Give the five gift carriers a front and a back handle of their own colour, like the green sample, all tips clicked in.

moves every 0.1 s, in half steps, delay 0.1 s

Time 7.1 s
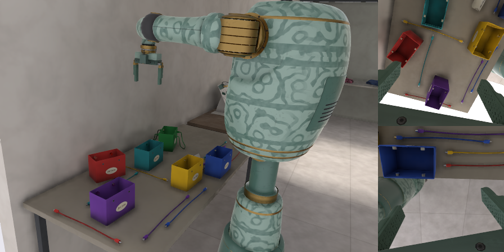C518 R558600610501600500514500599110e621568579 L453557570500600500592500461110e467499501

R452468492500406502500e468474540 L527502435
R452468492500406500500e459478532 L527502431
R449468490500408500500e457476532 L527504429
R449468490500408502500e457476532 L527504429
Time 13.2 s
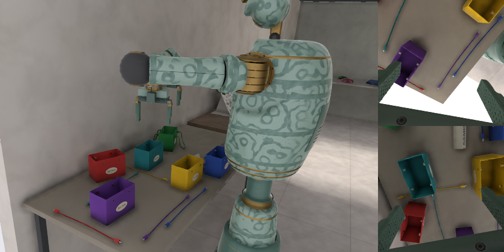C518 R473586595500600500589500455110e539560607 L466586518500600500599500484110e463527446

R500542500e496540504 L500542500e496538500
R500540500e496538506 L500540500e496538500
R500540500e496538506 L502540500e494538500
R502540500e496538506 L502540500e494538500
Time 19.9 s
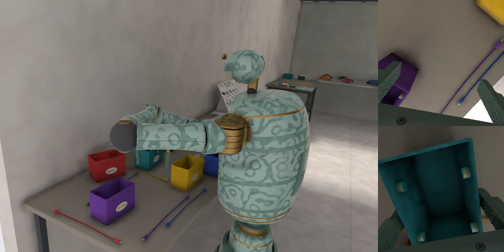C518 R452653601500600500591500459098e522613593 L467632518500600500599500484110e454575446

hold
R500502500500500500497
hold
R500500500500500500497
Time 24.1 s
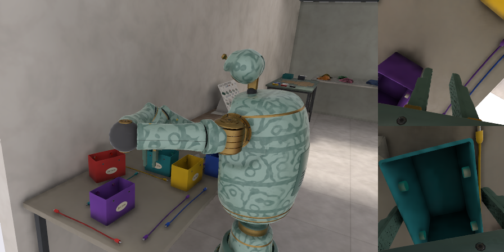C518 R470651585499600500456500410110e535625602 L462632517500600499598499482026e455574445

R502440500502500506500 L388514465492516502500
R502430502504500508500 L378516464490518504500
R506424510507500514500 L376518464490518504500
R511424517509500518500 L376526466492518504500
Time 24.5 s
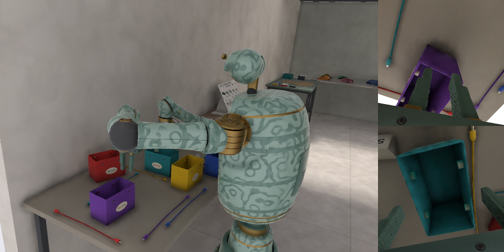C518 R470638586494600503456500410110e533616610 L438635510498600493596499470026e455572444

R515430527511500521500 L382540468492516504500
R518438531511500523500 L394556469492514504500
R515452527509500520500 L421572476494512506500
R511464519507500516500 L449576484496508506500
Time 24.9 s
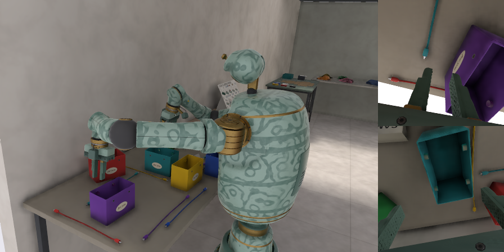C518 R473622591477597511456500410110e536608620 L413644503496599487591499459026e454575450

R507478512504500510500 L476560493498504504500
R504488508502500504500 L494536500
L500516502
hold
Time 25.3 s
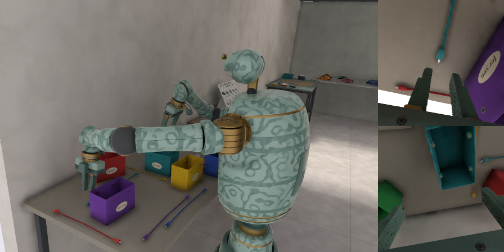C518 R474616594470594515456500410110e538606623 L405656501493599486590500456026e453582455

hold
hold
R500502502502502502500
R498500508504506504500
R497500516506512506500
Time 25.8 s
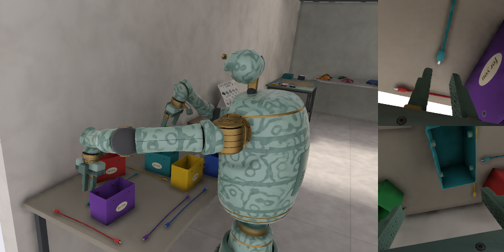C518 R474616594470594515456500410110e538606623 L405657501493599486590500456026e453582455

R495500524508516510500
R494500532513520513500
R492496540515526515500
R492492546517530519500
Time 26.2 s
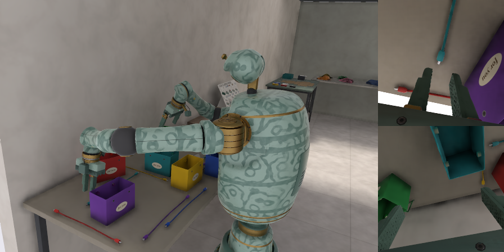C518 R473616600465590526445503416110e539606624 L406657501493599486590500456026e453582455

R492488550519532523500
R493484554521536529500
R495476560524538535500
R499468564526540539500
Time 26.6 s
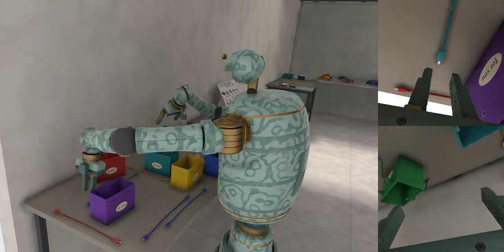C518 R471613610460580544428503431110e541605627 L406657501493599486590500456026e453582455

R505460564526540545500
R509450562528538551500
R515444557531536557500e521492517
R523434553535534562500e523490519
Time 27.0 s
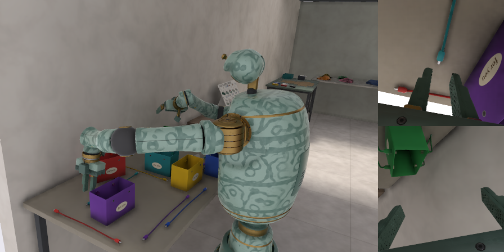C518 R472603626456550574411484458110e545605630 L406657501493599486590500456026e453582455

R530422549539530568500e523492519
R538412542544524574500e525492521
R546402532552518580500e529490523
R555392517566510583500e535488522
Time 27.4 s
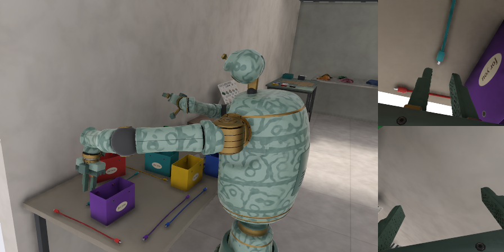C518 R478586636461503592420450467110e550603634 L406657501493599486590500456026e453582455

R558394493580500578500
R552408465591490566500
R539432438598478549500e541484522
R524462413606468529500e545484522
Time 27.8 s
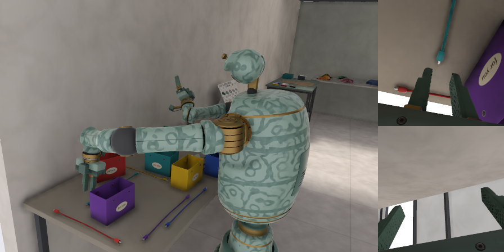C518 R490563635479434572455441433110e559599640 L406657501493599486590500456026e453582455

R509504393613464509500e547478522
R502546376622460490500e551468524
R508582373623464478500e553460523
R527598387617474482500
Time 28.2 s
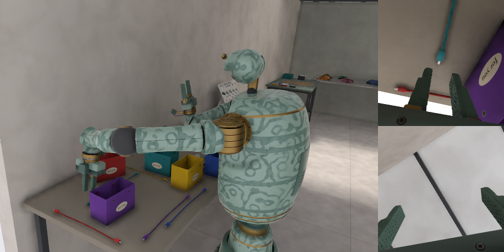C518 R493563612477403490485513402110e569595644 L406657501493599486590500456026e453582455

R546592408608482497500
R560580425599486513500
R569568441587484528500e526452509
R574566454582482538500e524448507
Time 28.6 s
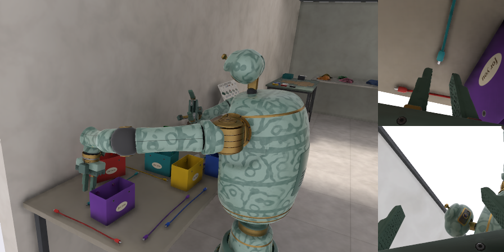C518 R502582591479443420500581442110e579586648 L406657501493599486590500456026e453582455

R573568472578480544500e526454505
R568570491574478546500e526462503
R557572509570476545500e522466501
R547574526570476543500e522466499
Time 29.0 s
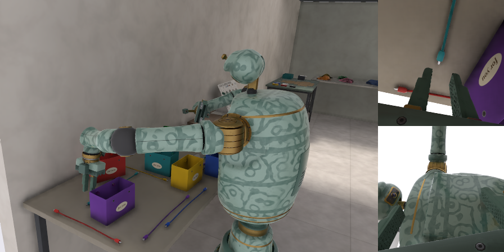C518 R517598584501496400477597496110e584577649 L406657501493599486590500456026e453582455

R538570540566478541500e524472499
R528564551564480537500e526476499
R519558561560480535500e526476499
R511548568558480531500
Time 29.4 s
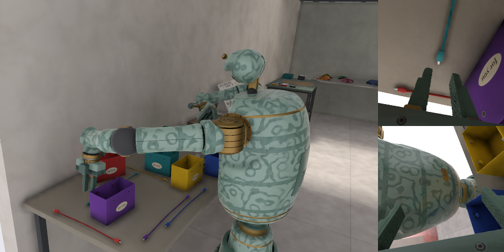C518 R526613593510547412448578536110e590571649 L406657501493599486590500456026e453582455

R505538570555482529500
R501528572551482528500
R497520570547484524500
R493514568543486520500e518486497
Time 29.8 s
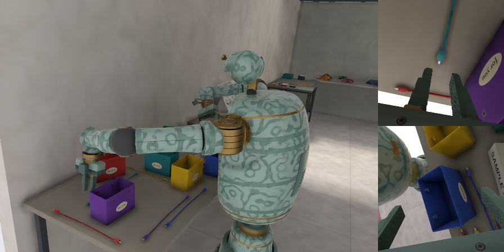C518 R528622608506580440429545553110e596568648 L406657501493599486590500456026e453582454

R493508564539488518500e514484495
R493504558535490516500
R492500550531490513500
R494496544527492511500
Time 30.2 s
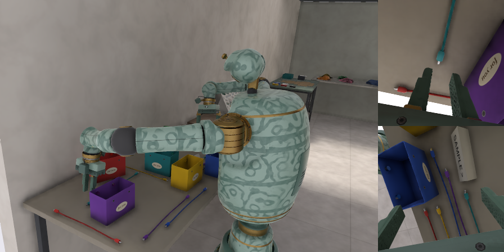C518 R527624623498594467419518556110e599565647 L406657501493599486590500456026e453582455

R496496536522494509500
R497496528518496507500
R497498520512498505500
R498500510506498504500
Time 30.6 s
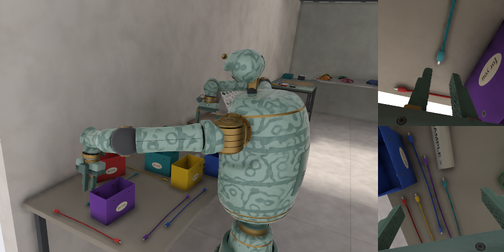C518 R525623631493598484416503554110e601565647 L406657501493599486590500456026e453582455

R500500504
R500500500502500500500
R500502500
hold
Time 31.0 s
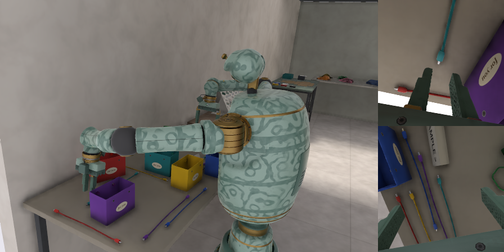C518 R525622633491599487416500554110e602565647 L406657501493599486590500456026e453582455

R500502500500500500460
R502508498500500500460
R502520496500500500460 L500502498500502498500
R504542496500500500460
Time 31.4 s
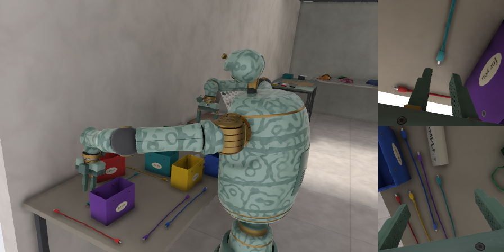C518 R525623633491599487416500554092e602565647 L406657501493599486590500456026e453582455

R506564494500498500460 L500502500500500500500
R506584492500498500487
R508600490
R508596490
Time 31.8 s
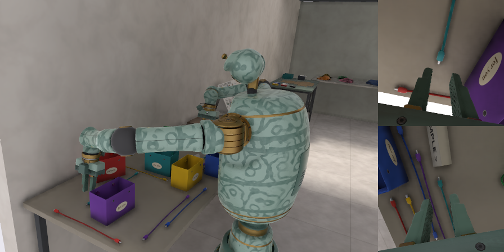C518 R526636632492599487415500553026e601569647 L405657501493599486590500455026e453582455

R508584492e490530502
R506562494
R504538496
R502518498
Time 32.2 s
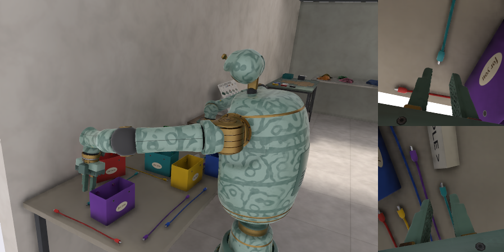C518 R527655630492599487415500553026e598574648 L405657501493599486590500455026e453582455

R502508500498500500500 L502502498
hold
hold
R500510502500498500500 L500510504
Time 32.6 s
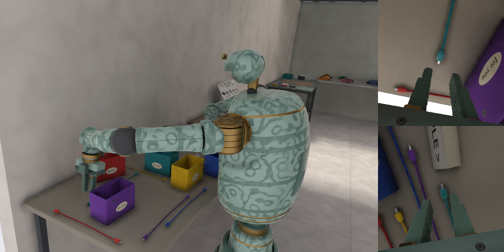C518 R527657630492599486415501553026e598575648 L406657501493599486590500455026e453582455

R500522504502496502500 L500522508
R500542508502494502500 L503542512
R502556510500492500500 L505556514
R502554506 L503554512500500502500
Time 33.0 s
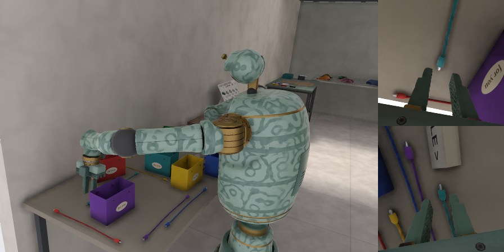C518 R527662631492599487414500550026e596576648 L406662503494599486590499455026e453585457

R500544502 L500544504
R500530500 L500532500
R502518500 L500518498
R502510500 L500510500
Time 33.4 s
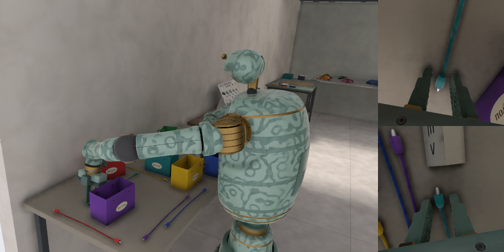C518 R528671632493599486412500548026e593580649 L406671504493599486590500456026e454591461

R502510500500500500500
hold
hold
R500510500500500500474 L502510498500500500474
hold
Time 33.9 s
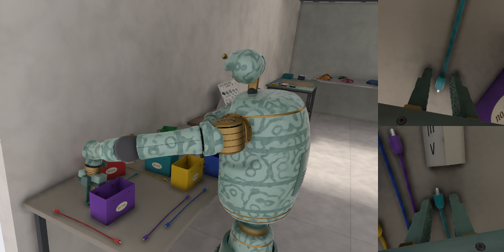C518 R528671632492599487412499548026e593580649 L406671504493599486590500456026e454591461

R500510500 L500510500
hold
R500506500 L498504500
R500498500 L498490500
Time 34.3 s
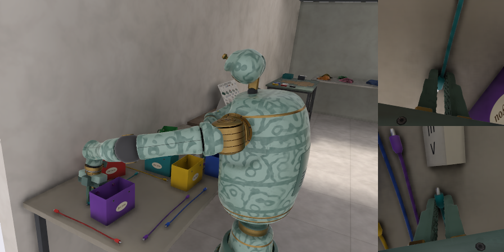C518 R528671632492599487412499548011e593580649 L406671504493599486590500456011e454591461

R500482500 L498462500
R502462500 L502428500
R502444498 L504404498
R502430500 L502390498
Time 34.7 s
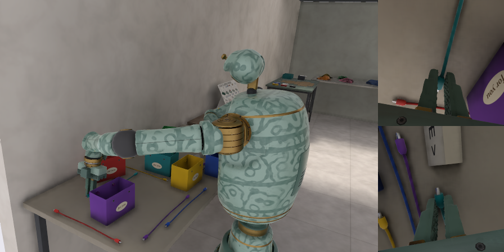C518 R528665632492599487413499548011e595578649 L406660504492599486590501455011e453585458

R502418500 L500384500500496498500
R502412498e524472497 L502388500500490498500
R500410498 L502390502500470500500
R500410500 L500388500500438500500
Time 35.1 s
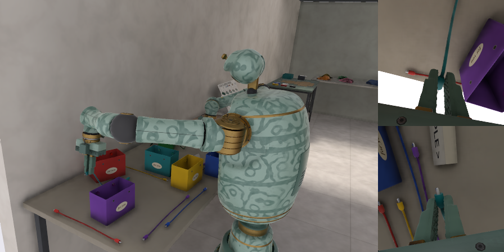C518 R528646632491599487413499549011e601574648 L406634504494599486592501461011e453571455

R502410500 L500386500500418498500
R502410500 L502384502500412498500
R502410500 L502382502500412500500
R500410500502500498500 L504382500498412500500
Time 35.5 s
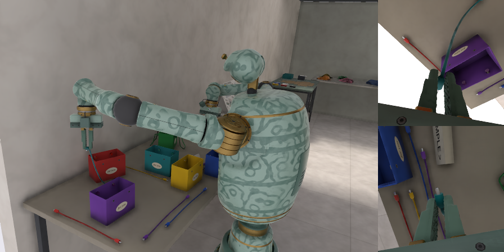C518 R528626632491599486413499548011e604570647 L406608504504599486597500523011e454559460

R500410500 L512384501498410500500
R500410500 L522386505500410500500
R502410498e490466496 L543396512500412500500
R500410498e490456494 L567410517500412500500
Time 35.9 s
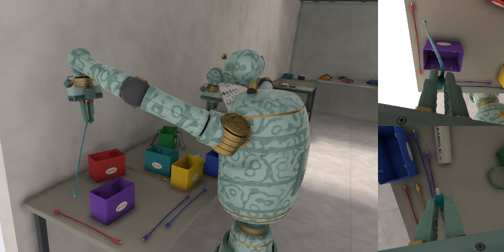C518 R528605632492599487413499549011e603565646 L409582505512599491560500580011e458546467

R496410500e482458495 L585430522500412498500
R492412500500498500500e476456493 L597454525500414498500
R482416503 L606476529500416498500
R472418505500498500500 L614490531500414496500
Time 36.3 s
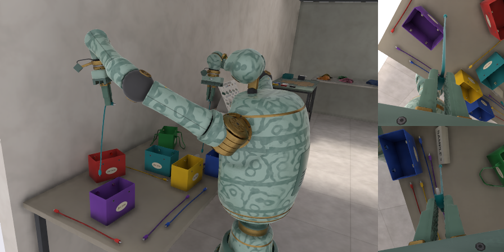C518 R526584632492599487412499548011e600555645 L429568510514599500497500600011e462540458

R460426506500496500500 L618498530500412496500
R448442508500494500500 L618504528500412498500
R444460511502494500500 L611504527500416498500e484542501
R446478511502494500500 L599504525500424498500e490524508
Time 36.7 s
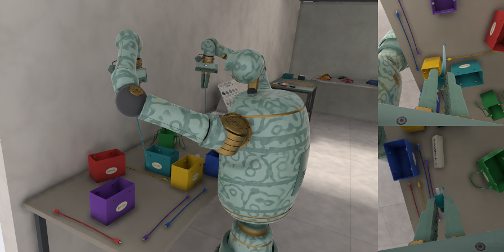C518 R517569634493599486411500545011e589544642 L454566517511599510435500576011e458549450

R456492510 L579504522502440498500e495510512
R470500507500498502500 L555504515502460498500e498500510
R484502503500498502500 L532504508500480498500e500496506
R494502500 L514504503500492500500
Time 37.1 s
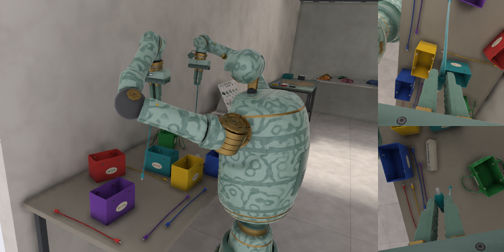C518 R508566636493599486409500542011e580539639 L469567521507599514410500544011e457552452

R500502500
hold
hold
hold
